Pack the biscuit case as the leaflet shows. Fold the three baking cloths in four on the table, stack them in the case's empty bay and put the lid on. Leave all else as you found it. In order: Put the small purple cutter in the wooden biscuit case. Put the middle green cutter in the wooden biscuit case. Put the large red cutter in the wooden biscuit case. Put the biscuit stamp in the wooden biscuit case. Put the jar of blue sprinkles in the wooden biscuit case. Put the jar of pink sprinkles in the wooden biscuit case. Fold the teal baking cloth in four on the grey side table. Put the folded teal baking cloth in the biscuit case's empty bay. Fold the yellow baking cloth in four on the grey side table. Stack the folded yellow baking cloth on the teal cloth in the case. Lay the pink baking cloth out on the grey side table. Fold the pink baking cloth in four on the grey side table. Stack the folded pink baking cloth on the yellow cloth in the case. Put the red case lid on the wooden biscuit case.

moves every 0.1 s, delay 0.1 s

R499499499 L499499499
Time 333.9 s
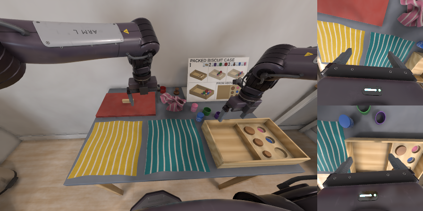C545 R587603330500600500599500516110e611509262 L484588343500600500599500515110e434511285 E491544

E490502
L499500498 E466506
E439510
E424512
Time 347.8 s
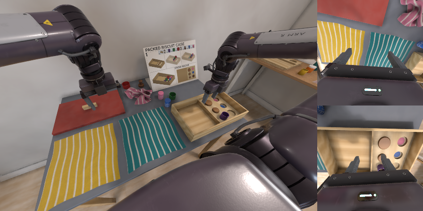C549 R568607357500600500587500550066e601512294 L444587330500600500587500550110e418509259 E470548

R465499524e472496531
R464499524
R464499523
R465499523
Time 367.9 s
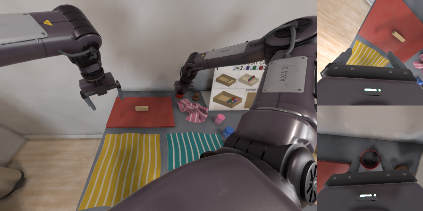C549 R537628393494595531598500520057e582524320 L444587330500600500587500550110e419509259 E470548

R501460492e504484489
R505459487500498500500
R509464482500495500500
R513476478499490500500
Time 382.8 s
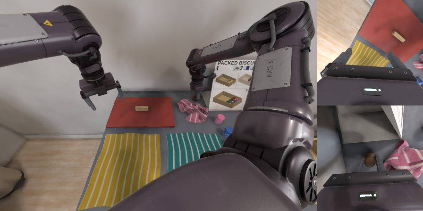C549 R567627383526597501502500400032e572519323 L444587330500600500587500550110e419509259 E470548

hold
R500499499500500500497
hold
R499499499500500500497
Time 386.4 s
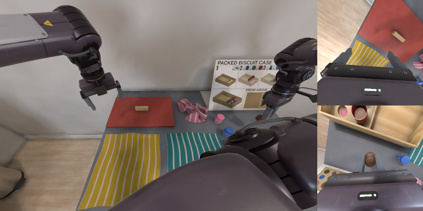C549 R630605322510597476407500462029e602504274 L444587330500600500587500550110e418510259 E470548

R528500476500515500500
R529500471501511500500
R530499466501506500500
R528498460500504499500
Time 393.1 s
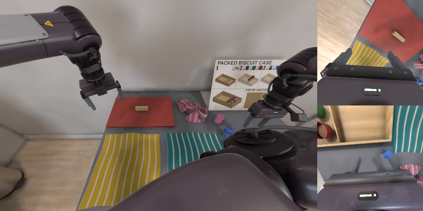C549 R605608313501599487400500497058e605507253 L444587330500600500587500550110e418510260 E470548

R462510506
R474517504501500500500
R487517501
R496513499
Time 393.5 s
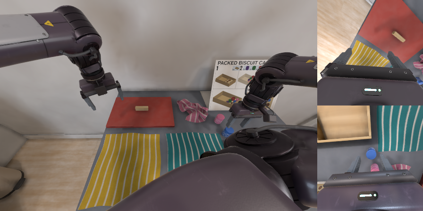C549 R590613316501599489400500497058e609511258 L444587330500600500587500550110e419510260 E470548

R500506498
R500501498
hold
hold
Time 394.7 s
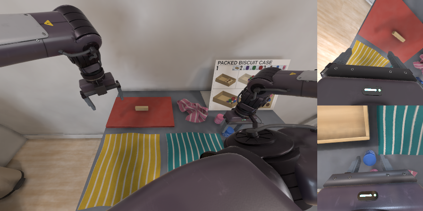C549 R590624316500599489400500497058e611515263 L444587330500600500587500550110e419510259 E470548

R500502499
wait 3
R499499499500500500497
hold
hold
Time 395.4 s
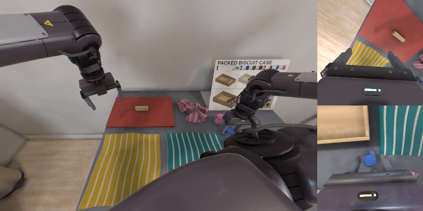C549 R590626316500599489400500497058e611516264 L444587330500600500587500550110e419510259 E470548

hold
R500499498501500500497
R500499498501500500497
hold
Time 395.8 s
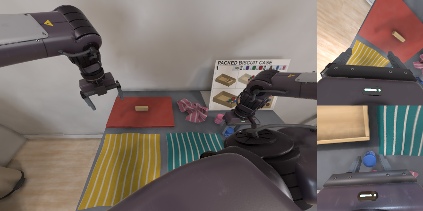C549 R590626316500599490400500497052e611516264 L444587330500600500587500550110e419510259 E470548

R500499499500500500497
hold
R500499499500500500497
hold
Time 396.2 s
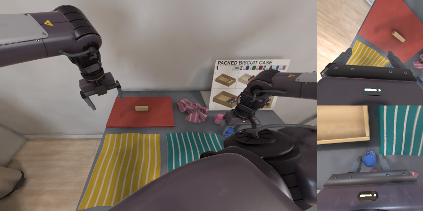C549 R590625316500599490400500497046e611516263 L444587330500600500587500550110e419510259 E470548

R499499499500500500497
hold
R500499499500500500497
hold
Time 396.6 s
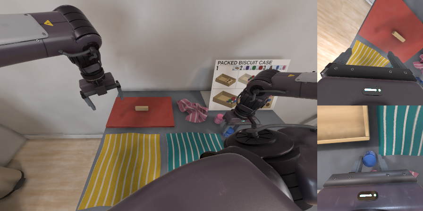C549 R590625316500599490400500497040e611516264 L444587330500600500587500550110e419510259 E470548

R500499498500500500497
hold
R499499499500500500497
hold
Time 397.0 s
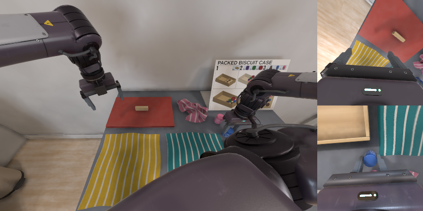C549 R590625316500599489400500497038e611516264 L444587330500600500587500550110e419510259 E470548

R500499499500500500497
hold
hold
R500492498
R499483499
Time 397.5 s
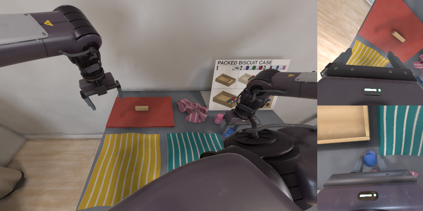C549 R590625316500599489400500497038e611516264 L444587330500600500587500550110e419510259 E470548

R499470499
R501459498
R511457497
R522462495
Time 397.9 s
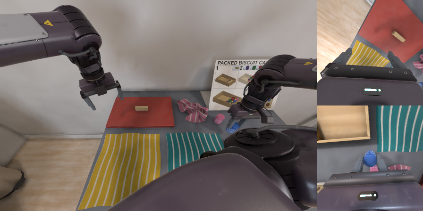C549 R590611316500599489400500497038e609512258 L444587330500600500587500550110e419510259 E470548

R535477494
R545492493e496495491
R550498492
R550499492
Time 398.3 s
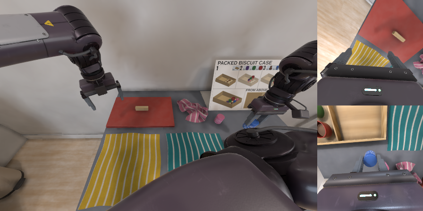C549 R607603314500599489400499497038e605507250 L444587330500600500587500550110e419510260 E470548

R549499491
R548499489
R547499486
R546499483
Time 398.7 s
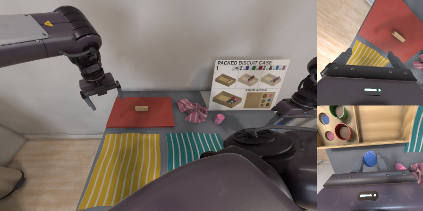C549 R629603309500599489400499497038e604506251 L444587330500600500587500550110e418510260 E470548

R545499478
R542499474
R539498469e502503497
R536498465e504507492
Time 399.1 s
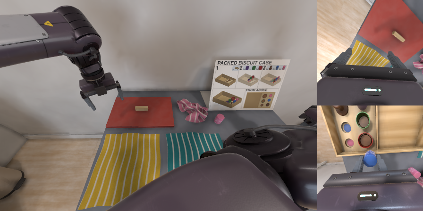C549 R648603300500599489400499497038e603505252 L444587330500600500587500550110e418510260 E470548

R534499463e509517485
R531500461e513525480
R528505461e508517488
R526512464e503505500
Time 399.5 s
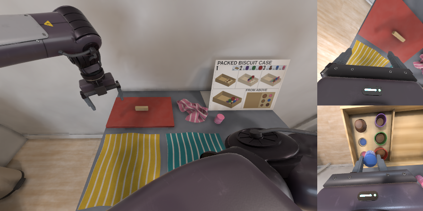C549 R663604284500599490400499498038e607512245 L444587330500600500587500550110e418510260 E470548

R517521478
R507529491
R501525497
R500515499
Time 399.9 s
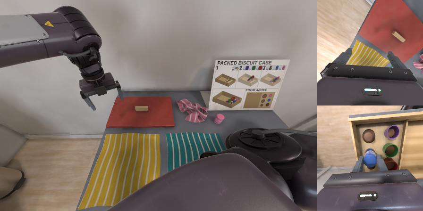C549 R669614276500599489400499497038e609516245 L444587331500600500587500550110e418510260 E470548

R499506499
hold
hold
hold
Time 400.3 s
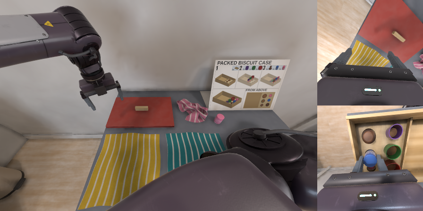C549 R669617276500599489400500497038e610518245 L444587331500600500587500550110e418510260 E470548

R500500499
R500502499
R500504499
R500505498
R499505498
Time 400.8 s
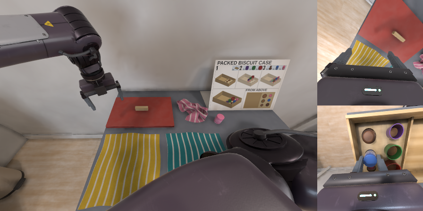C549 R669618276500599489400500497038e611519245 L444587331500600500587500550110e418510260 E470548

R499505499
R499505499
R500504499
R500504499
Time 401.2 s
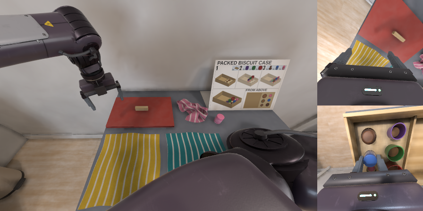C549 R669621276500599489400500497038e611520245 L444587331500600500587500550110e418510260 E470548

R500503499
R499502499
hold
hold
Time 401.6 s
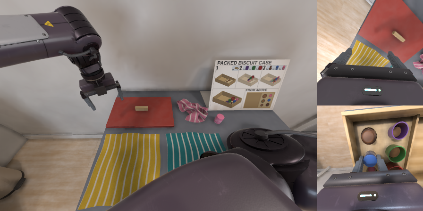C549 R669622276500599489400500497038e612521245 L444587331500600500587500550110e418510260 E470548

hold
hold
R500500498500500500509
hold
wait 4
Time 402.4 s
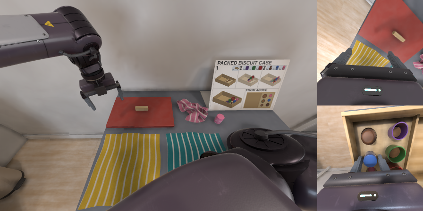C549 R669622276500599489400500497047e612521245 L444587331500600500587500550110e418510260 E470548

hold
hold
R499492500
R499483500
R498471502
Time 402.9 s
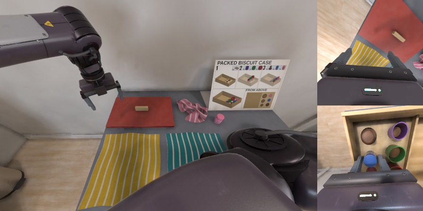C549 R669621276500599489400500497047e611520245 L444587331500600500587500550110e418510260 E470548

R494464507e492485501
R484473519e495490502
R476488532500500500509
R472497539
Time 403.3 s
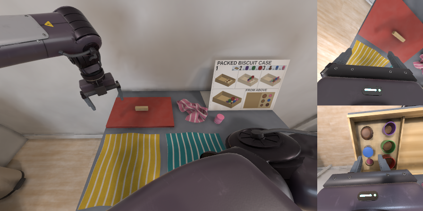C549 R666609281500599489400500498047e608514245 L444587331500600500587500550110e418510260 E470548

R471500540
R470500538
R468499536e500496516
R465499534e499496516
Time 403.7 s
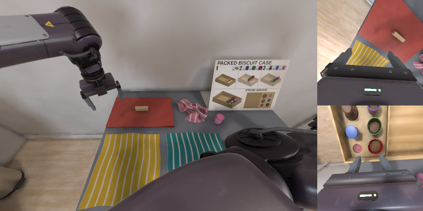C549 R653608298501599489400500497056e609514250 L444588330500600500587500550110e418510260 E470548

R463500532
R461500530
R460500527
R458500525e500497514
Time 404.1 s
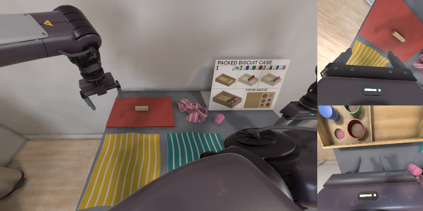C549 R638608313501599489400500497056e609513255 L444587330500600500587500550110e418510259 E470548

R456499522e499496515
R454499519e501501514
R454500518e502504515
R455500518e498497519
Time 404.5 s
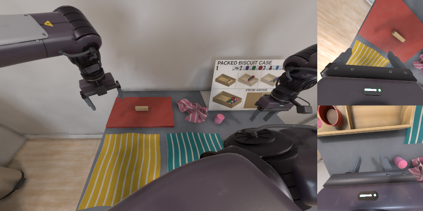C549 R618608323501599489400501497056e609512261 L444587330500600500587500550110e418510259 E470548

R455500518e499499522
R454500518e498500524
R455501517e496499526
R463508513
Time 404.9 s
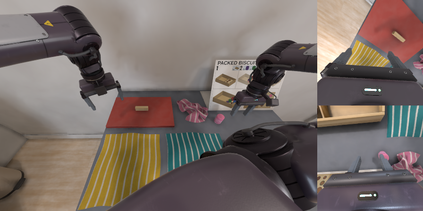C549 R598609332501599489400500497056e608512270 L444587330500600500587500550110e418510259 E470548

R474516508
R487517504501500501500
R497512500
R500506498
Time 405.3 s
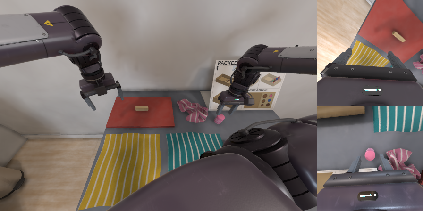C549 R587614336500599489400500498056e609515278 L444587330500600500587500550110e419510259 E470548

hold
hold
hold
R500501499
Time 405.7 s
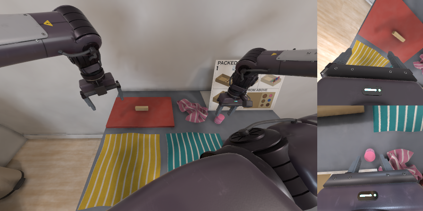C549 R586616336500599489400500498056e609516279 L444587330500600500587500550110e418510259 E470548

R500505499
R500511499
R500515499
R499515498
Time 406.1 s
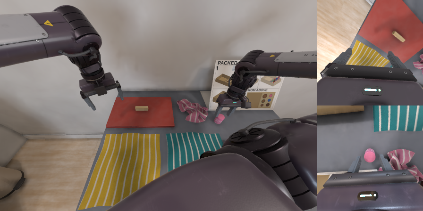C549 R587619336500599490400500497056e609517280 L444587330500600500587500550110e418510259 E470548

R499513499
R500509498
R500505498
hold
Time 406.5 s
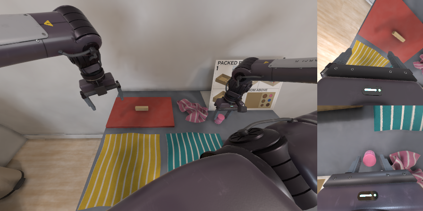C549 R586625336500599489400500497056e610519282 L444587330500600500587500550110e418510259 E470548

hold
R500499499
hold
R500499499500500500497
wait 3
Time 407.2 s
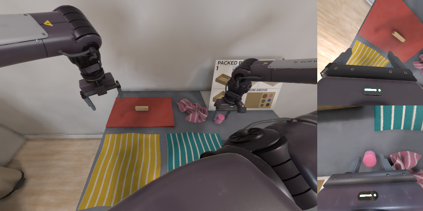C549 R587626336500599489400500497055e610519282 L444587330500600500587500550110e418510259 E470548

R499499499500500500497
hold
R500499498500500500497
hold
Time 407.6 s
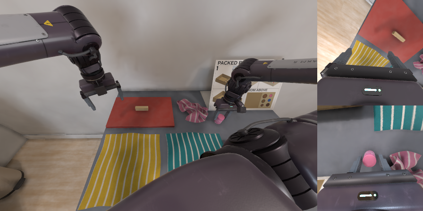C549 R586626336500599489400500497047e610519283 L444587330500600500587500550110e418510259 E470548

R500499499501500500497
hold
R500499499500500500497
hold
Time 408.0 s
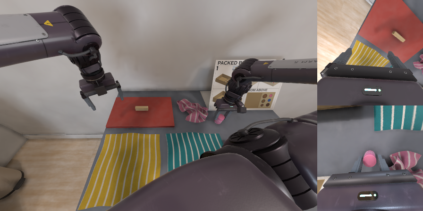C549 R587626336500599490400500497041e610519282 L444587330500600500587500550110e418510259 E470548

R499499498500500500497
hold
R500499499500500499497
hold
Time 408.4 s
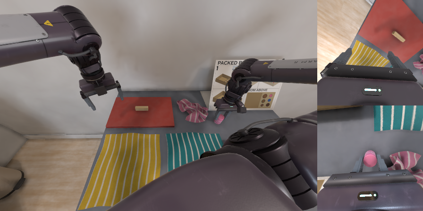C549 R586626336500599490400500497038e610519282 L444587330500600500587500550110e418510259 E470548

R500499499500500500497
hold
hold
R500492498
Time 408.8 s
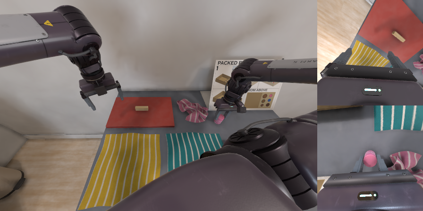C549 R586626336500599489400500497038e610519283 L444587330500600500587500550110e418510259 E470548

R500483497
R499469496
R501458494
R511456491
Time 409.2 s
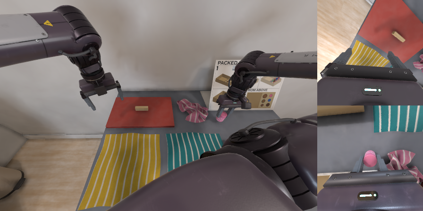C549 R586616335500599489400500497038e609516279 L444587330500600500587500550110e418510259 E470548

R522463488
R534478486
R543491484
R547498483
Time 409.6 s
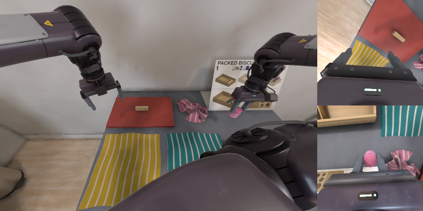C549 R598603331500599490400500497038e606508268 L444587330500600500587500550110e419510260 E470548

R548499483
R548499482
R547498482
R546499481
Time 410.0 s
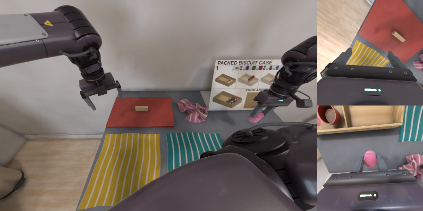C549 R619603323500599489400500497038e604505262 L444587330500600500587500550110e418510259 E470548

R546499480
R545499478
R544499475
R543499472
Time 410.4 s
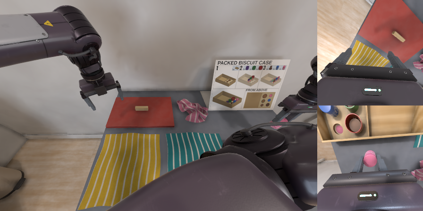C549 R640603315500599489400500497038e603504261 L444587330500600500587500550110e418510259 E470548

R541498470
R538498468e504505499
R537500466
R535505467
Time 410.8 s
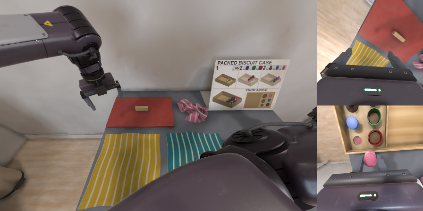C549 R658603302500599489400500497038e604505260 L444587330500600500587500550110e418510259 E470548

R532511470
R520522480
R507530491
R501525498
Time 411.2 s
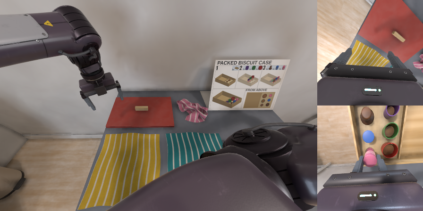C549 R669611291500599489400500497038e607510260 L444587330500600500587500550110e418510260 E470548

R499515500
R499506499
hold
hold
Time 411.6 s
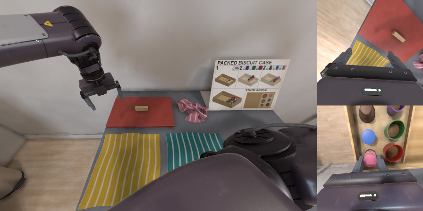C549 R669617291500599489400500497038e610513260 L444587330500600500587500550110e418510260 E470548

R499500499
R499502499
R500504499
R500505498
R500505498
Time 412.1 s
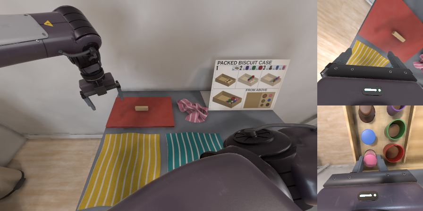C549 R669618291500599489400500497038e610514261 L444587330500600500587500550110e418510260 E470548

R499505499
R499505499
R499505499
R500504499
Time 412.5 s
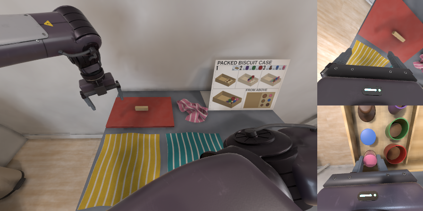C549 R669621291500599489400500498038e611515261 L444587330500600500587500550110e418510260 E470548

R500503498
R500502498
hold
hold
